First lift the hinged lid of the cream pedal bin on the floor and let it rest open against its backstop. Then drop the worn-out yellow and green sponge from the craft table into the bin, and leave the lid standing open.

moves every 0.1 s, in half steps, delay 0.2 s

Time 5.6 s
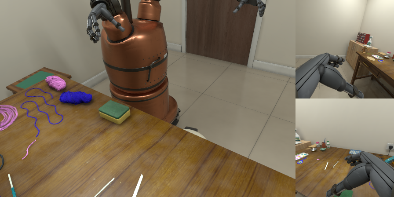C536 R469555417555563446437489423080t513490603i518589604m503590605r489590602e429481512 L597568484451546426420510559080t513510603i518411604m503411605r489410602e558504576

hold
R504508500502502498500
R510520498504506496500
R520540499506510490500
R532558501509516486500
R542576506513520482500
R548588510515524481500
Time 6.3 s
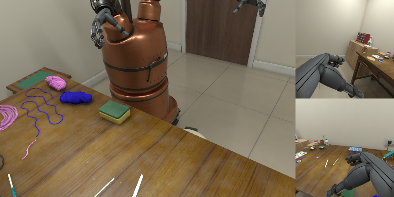C536 R472561417556562445432495426080t513490603i518589604m503590605r489590602e430482507 L597568484451546426420510559080t513510603i518411604m503411605r489410602e558504576

R551592516515526479500
R551592522515526477500
R553592530517524477500 L500498502
R553590534517524479500
R553586538515526479500
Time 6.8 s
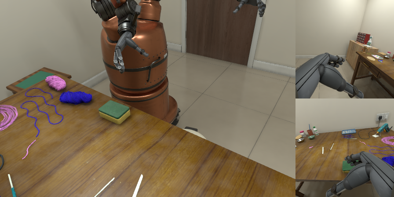C536 R486585421555559441419519444080t513490603i518589604m503590605r489590602e442490484 L597568484451546426420510559080t513510603i518411604m503411605r489410602e558504576

R552586540515526477500
R550586544517526477500
R550586546517524477500
R550584548515524479500e556574454
R550582550515524479500
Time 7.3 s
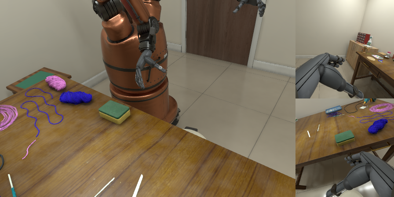C536 R500609431552557437415543469080t513490603i518589604m503590605r489590602e459505466 L597568484451546426420510559080t513510603i518411604m503411605r489410602e558504576

R548582550517526477500
R548584552517526477500
R546582554515524477500
R544582554515524477500
R544582554517524479500
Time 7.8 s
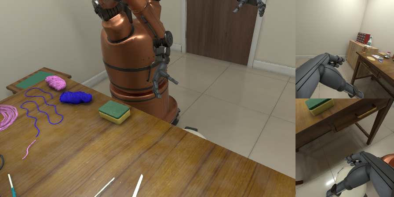C536 R513631445549556433423563497080t513490603i518589604m503590605r489590602e474526457 L597568484451546426420510559080t513510603i518411604m503411605r489410602e558504576

R544584554517524479500
R542584554517526477500e526590495
R540584554517526477500e520594499
R538586554515524477500e518594505 Le500502498
R538586552515524477500e514592509
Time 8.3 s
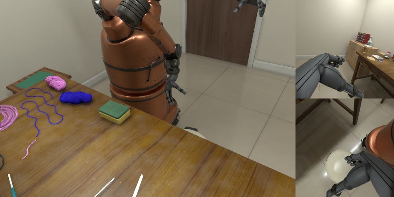C536 R524654459544557430440576524080t513490603i518589604m503590605r489590602e485549454 L597568484451546426420510559080t513510603i518411604m503411605r489410602e558504576

R536588551517524477500e509598514
R534590549517524477500
R532592547517524477500
R528596543517524477500
R525596537515524477500
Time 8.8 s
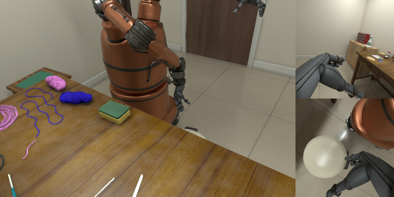C536 R534678473540558429466581547080t513490603i518589604m503590605r489590602e488575457 L597568484451546426420510559080t513510603i518411604m503411605r489410602e558504576

R523600535515524477500
R517594527515524479500
R511586518515520481500
R506570510511516484500
R502548504506510488500
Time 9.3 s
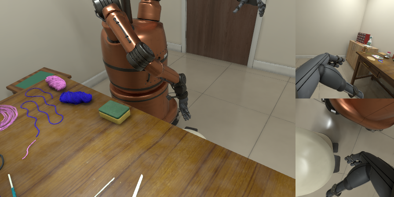C536 R540704482535561429495577563080t513490603i518589604m503590605r489590602e485600467 L597568484451546426420510559080t513510603i518411604m503411605r489410602e558504576

R500526500504506492500
R500510500
hold
hold
R500500498
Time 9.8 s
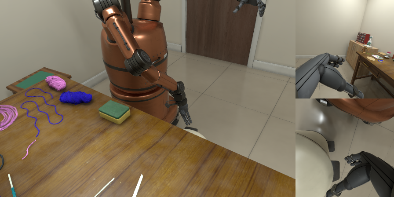C536 R541714483534561429505574567080t513490603i518589604m503590605r489590602e481610473 L597568484451546426420510559080t513510603i518411604m503411605r489410602e558504576

R500510492
R501520484
R501522474
R499516466
R499504466
R501488468
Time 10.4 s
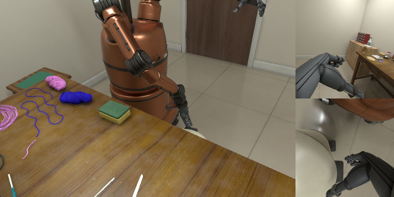C536 R541717479535561429505574567080t513490603i518589604m503590605r489590602e482611474 L597568484451546426420510559080t513510603i518411604m503411605r489410602e558504576

R501474478
R501460484
R500448488i500495502
R500436488
R501422484498502502500i500493503
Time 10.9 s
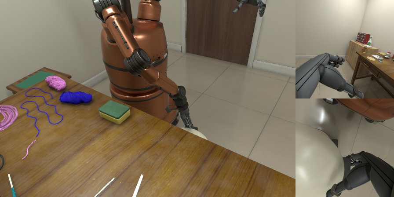C536 R541714474535562430505574567080t513490603i517593603m503590605r489590602e481608470 L597568484451546426420510559080t513510603i518411604m503411605r489410602e558504576

R499410480496502504500
R497404472494504506500i500493503
R497402466494504508500e505418462
R494404460494504508500
R490406454492506510500
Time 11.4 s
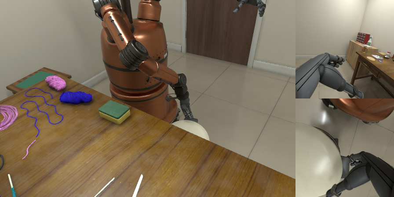C536 R540693470532561428504575566080t513490603i518589604m503590605r489590602e479593459 L597568484451546426420510559080t513510603i518411604m503411605r489410602e558504575

R484410447492508510500
R482416443492506510500i500502500
R478424437492506512500i500503499
R477430431492508512500i500503499
R473436429494508510500
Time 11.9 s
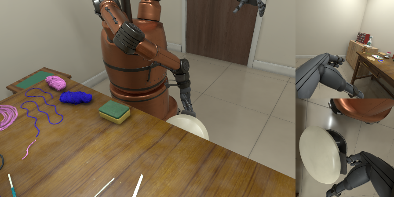C536 R537669457524559423501580561080t513490603i518585606m503590605r489590602e477572451 L597568484451546426420510559080t513510603i518411604m503411605r489410602e558504576

R469444425494506510500i500501500
R469456427494504510500
R469466433494504508500
R472474439496504506500i500499500
R474480443498504504500
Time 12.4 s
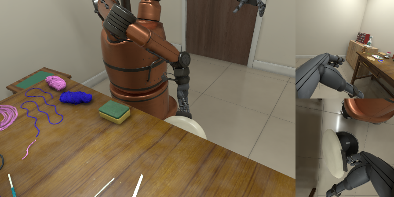C536 R529653438514555418496583555080t513489603i518590604m503590605r489590602e471556448 L597568484451546426420510559080t513510603i518411604m503411605r489410602e558504576

R476486451498502502500
R480490457498500502500e478496495
R483494463498500502500i501503499
R483496465i501504499
R485496471
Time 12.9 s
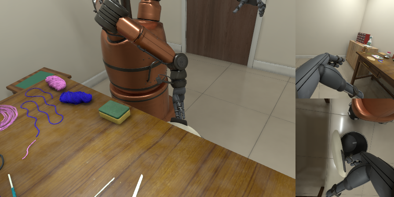C536 R522648424510554416495584553080t513489603i517586605m503590605r489590602e465551447 L597568484451546426420510559080t513510603i518411604m503411605r489410602e558504576

R487496475i500502499
R489498478
R491498480
R493500482
R493500486
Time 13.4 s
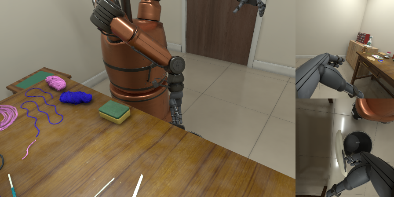C536 R518648416510553416494585553080t513489603i518589604m503590605r489590602e462551447 L597568484451546426420510559080t513510603i518411604m503411605r489410602e558504576

R494500492
hold
hold
hold
hold
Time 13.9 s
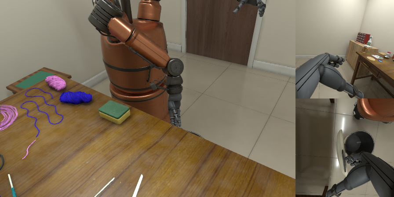C536 R517648413510553416494585553080t513489603i518589604m503590605r489590602e461551446 L597568484451546426420510559080t513510603i518411604m503411605r489410602e558504576

hold
R506492512t500501500i500499500m500499500r500499500
R511482524500500502500
R513462535498490510500
R509442538493480518500
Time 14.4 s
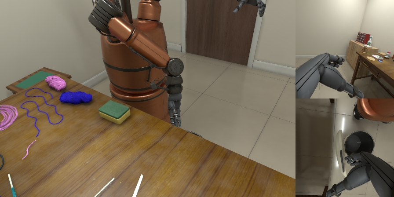C536 R517647414510553416494585553080t513490603i518589604m503589605r489590602e461550447 L597568484451546426420510559080t513510603i518411604m503411605r489410602e558504576

R495426534491470526500
R481422525489464532500
R469426515489462534500e491436518
R466430507489462534500r500501500e485442517
R462436501489462534500
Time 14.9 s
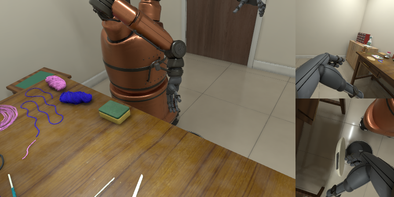C536 R518632422518550415469584543080t513490603i518588604m503589605r490589602e464536450 L597568484451546426420510559080t513510603i518411604m503411605r489410602e558504576

R460442496489462534500
R460448494489462534500
R458450494489462534500
R456452492489462534500
R456456490489462534500t500499500i500501500m500501500
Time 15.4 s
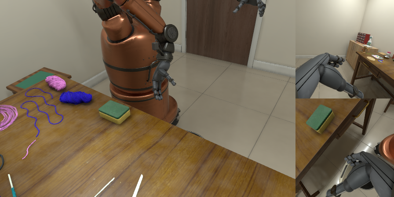C536 R508615422533549419433572516080t513490603i518588604m503589605r489590602e460521455 L597568484451546426420510559080t513510603i518411604m503411605r489410602e558504576

R454458488489462534500
R452460488489462534500
R450462488489462532500
R447464486489462532500
R445468484489462534500
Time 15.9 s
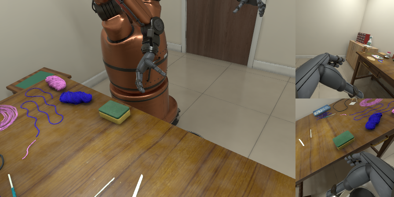C536 R496603420545553428414547481080t513489603i518589604m503590605r489590602e453509462 L597568484451546426420510559080t513510603i518411604m503411605r489410602e558504576

R443472482489462534500
R439476480489462532500
R433480477489462534500
R429488473489462534500
R427498471489462532500
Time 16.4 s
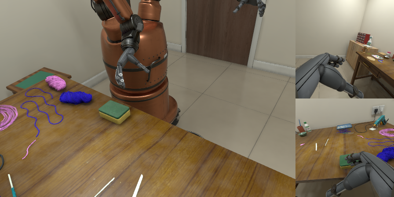C536 R482596416551561439417517447080t513489603i518589604m503590605r489590602e443500471 L597568484451546426420510559080t513510603i518411604m503411605r489410602e558504576

R429510467489464530500
R437518466491470526500
R455522472495480518500
R471518481498488510500
R486508489498494504500
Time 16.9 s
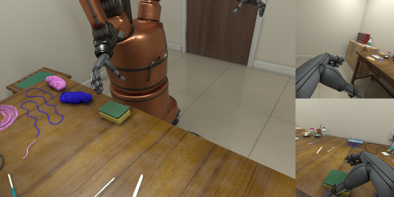C536 R463597408551570450438489422080t513489603i518589604m503590605r489590602e433499473 L597568484451546426420510559080t513510603i518411604m503411605r489410602e558504576

R496502496
hold
hold
hold
hold
R500512494e492514490
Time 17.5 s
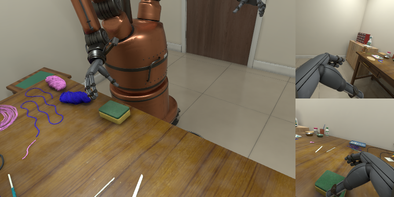C536 R459599405550572452444485419080t513489603i518589604m503590605r489590602e431502471 L597568484451546426420510559080t513510603i518411604m503411605r489410602e558504576

R502526490
R505542484
R511552480t500501500i500498501r500498500
R511554482m500498500
R510550488500500502500t500503501i500497501m500499500r500498500
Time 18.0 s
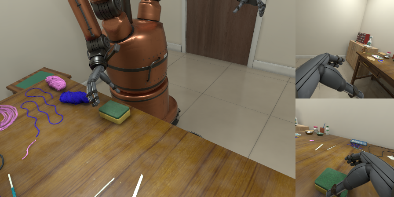C536 R460606402550572452444485419080t513490603i518589604m503590605r489590602e431506467 L597568484451546426420510559080t513510603i518411604m503411605r489410602e558504576

R510540492t500502501m500497500r500499500
R508530494
R504516496
hold
hold
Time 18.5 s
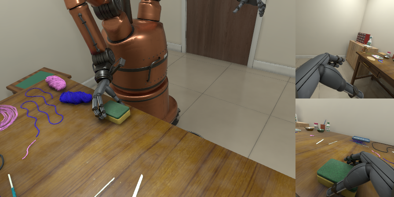C536 R463617400550572452444485419080t513492604i518586605m503587605r490587602e432518458 L597568484451546426420510559080t513510603i518411604m503411605r489410602e558504576

Rt500506500i500494500m500494500r500494500
Rt500512500i500487500m500488500r500488500
Rt500512500i500488500m500488500r500488500
Rt500511500i500489500m500488500r500489500
Rt500505500i500495500m500495500r500495500
Rt500506500i500495500m500495500r500495500
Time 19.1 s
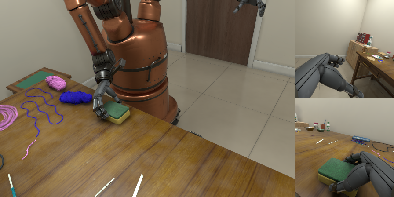C536 R463617399550572452444484419061t513502605i518575605m503576605r490577602e433518458 L597568484451546426420510559080t513510603i518411604m503411605r489410602e558504576

Ri500496500m500495500r500495500
hold
Rt499502500i500499500m500499500r500494500
Rt500508500i500496500m500499500
Rt500514499i500493499m500497499
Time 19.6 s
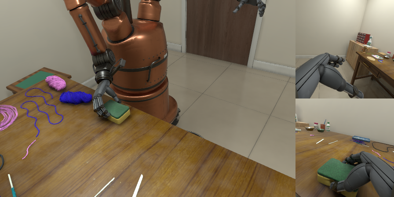C536 R463617399550572452444484419052t513505604i518570605m503569606r490569602e433518458 L597568484451546426420510559080t513510603i518411604m503411605r489410602e558504576

Rt500517499i500492499m500496499
R500498500t500516499i500492499m500495499r500496500
R500488502t500515498i500491499m500494499r500494500
R502476502t500514498m500494499r500493500
R506462504t500513498i500492499m500494499r500493499
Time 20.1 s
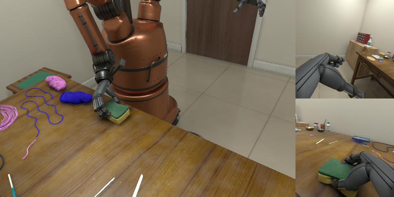C536 R463617399550572452444485419041t514512604i518565605m503567605r489567603e433518458 L597568484451546426420510559080t513510603i518411604m503411605r489410602e558504576

R510450506t500513498i500492499m500495500r500494499
R514446511m500495500r500494499
R519450515t499510499
R519462515t499507499i500496500r501494500
R516476511t499505500m500498500
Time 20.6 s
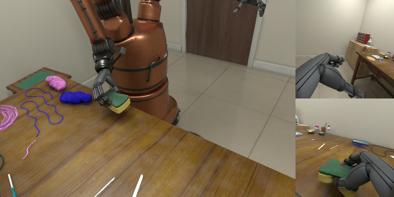C536 R465606401550572452444484419033t514515604i518561605m503562605r489562603e434509464 L597568484451546426420510559080t513510603i518411604m503411605r489410602e558504576

R506488504t499505500i500498500
R502496502t499505500
Rt499505500r500496499
Rt499505499i500498500m500499500
hold
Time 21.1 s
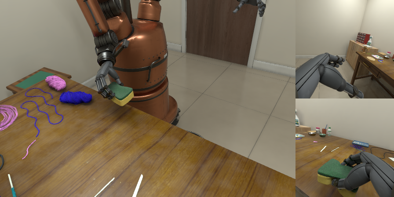C536 R468601403550572452444484419038t514511605i518562605m503562605r490560603e435504468 L597568484451546426420510559080t513510603i518411604m503411605r489410602e558504576

R502498502t499506499
R512494508500498498500t499507500
R523490517500496498500t500509499m500498499
R543488530500494500500t500511499i500496499m500497499
R560486542502494500500t500514499i499494499
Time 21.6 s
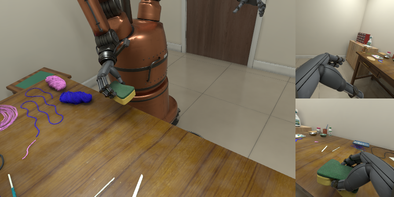C536 R470601404551572452444485418041t513508605i518563606m503563606r489559603e435504468 L597568484451546426420510559080t513510603i518411604m503411605r489410602e558504576

R576490555504492498500 L500500500
R584498561504490498500t499510499i500496499
R588510563502488498500t499508500i500497500
R588522561502488498500t499506500i500498500m501499500e541528470
R584536559504490498500
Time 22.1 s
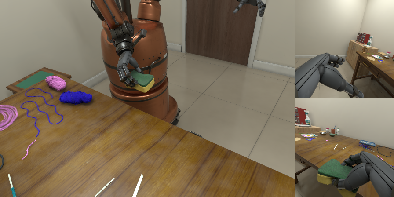C536 R488599418555572458451487414037t514512605i517561605m503562605r489559603e441502469 L597568484451546426420510559080t513510603i518411604m503411605r489410602e558504576

R578548557504490498500t499506499i500498500
R574562553502488500500
R568572547502488500500t499506499
R558580540502490498500
R551588538502490498500
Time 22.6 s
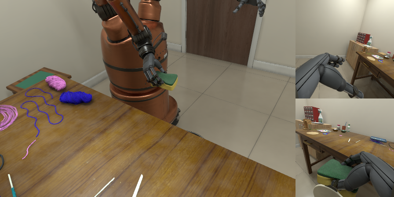C536 R510611434559573466460490409041t513509605i517563606m504562606r489559603e456514459 L597568484451546426420510559080t513510603i518411604m503411605r489410602e558504575

R545592532504488498500t500510499i500496499
R541596528504488498500t500511499m500498499e541600480
R533600525502490498500i500496499
R527604521502490498500
R525604517504488498500
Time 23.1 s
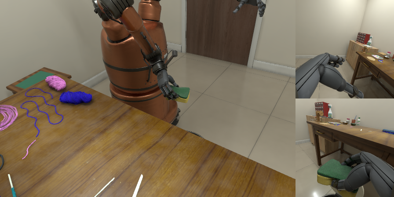C536 R523636443563573474469493405040t514510604i517562605m504562605r489559603e471539451 L597568484451546426420510559080t513510603i518411604m503411605r489410602e558504575

R519606515504488498500
R516606513504490498500
R514606511502490498500t499509500
R512608508502490500500t499508500i500497500
R510610506504490500500
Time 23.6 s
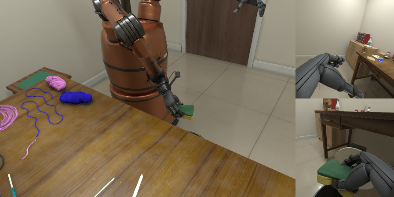C536 R529665447567572482478496403039t514510604i517562605m504562605r489559603e479566451 L597568484451546426420510559080t513510603i518411604m503411605r489410602e558504576

R506608504504488498500
R504606504502488498500t499508499i500497499
R502596502502490498500t499507499m500499500
R502582500502492498500i500498500
R500562500502494500500t499509500i500497500m500498500
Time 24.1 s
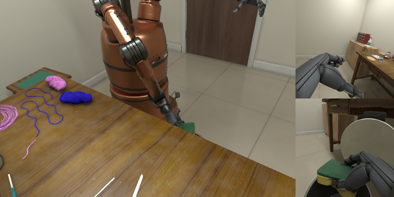C536 R531694449569572491488499401040t514510605i517562605m504562605r489559603e480591459 L597568484451546426420510559080t513510603i518411604m503411605r489410602e558504576

R498540500t500513499i500495499
R498520500m500497499
R500506500500500500500t499511499
Rt499508500i500497500m500498500
Rt499507499i500498500m500499500
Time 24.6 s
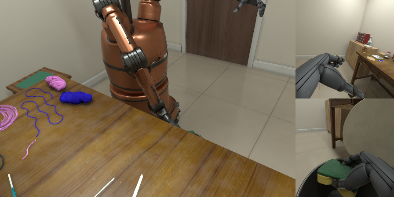C536 R531707449570572494492500400037t514511605i517561605m503562605r489559603e479604466 L597568484451546426420510559080t513510603i518411604m503411605r489410602e558504576

Rt499506500i500498500
Rt499501500i500503501m500504500r500503500
Rt499492501i500514501m500515501r500514501
Rt499486500i500518500m500519500r501520500
Rt499487499i500518499m500518499r501517499
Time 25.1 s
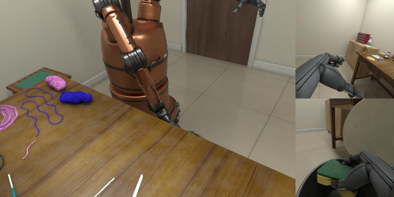C536 R531707449570572494492500400045t513508605i517565606m503565606r489563603e479604466 L597568484451546426420510559080t513510603i518411604m503411605r489410602e558504576

Rm500510499r500515498
R500496500t500493498i500508498m500508499r500512498
R500486502m500505500r500508499
R502472502m500504500
R502452504
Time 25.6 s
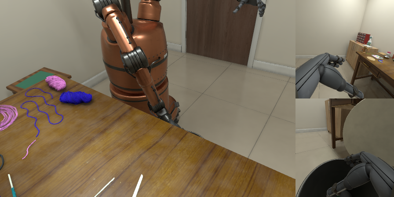C536 R531706449570572494492500400080t512492604i518587605m503587605r490588602e479604466 L597568484451546426420510559080t513510603i518411604m503411605r489410602e558504575

R504434506
R506416508
R506404510
R506398512
R508400512
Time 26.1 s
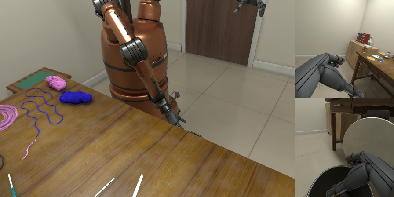C536 R532689451570572494492500400080t512489603i518589604m503590605r490591602e480591459 L597568484451546426420510559080t513510603i518411604m503411605r489410602e558504575

R510400512
R508400512
R506410512
R508424510
R506446508
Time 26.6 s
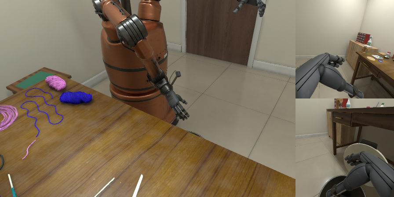C536 R534662454570572494492500400080t512489603i518589604m503590605r490591602e481568453 L597568484451546426420510559080t513510603i518411604m503411605r489410602e558504576

R504464506
R502482502
R500494500
hold
hold
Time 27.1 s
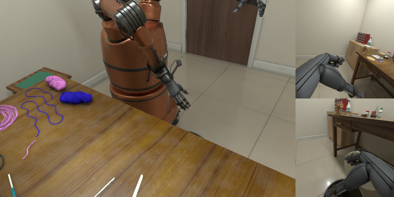C536 R535652456570571494492500400080t512489603i518589604m503590605r490591602e481556452 L597568484451546426420510559080t513510603i518411604m503411605r489410602e558504575

hold
hold
hold
hold
hold
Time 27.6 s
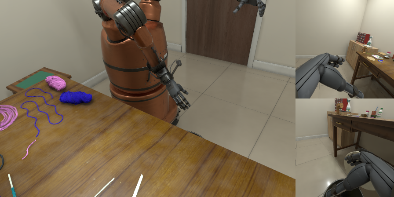C536 R535652456570571494492500400080t512489603i518589604m503590605r490591602e481556452 L597568484451546426420510559080t513510603i518411604m503411605r489410602e558504576

hold
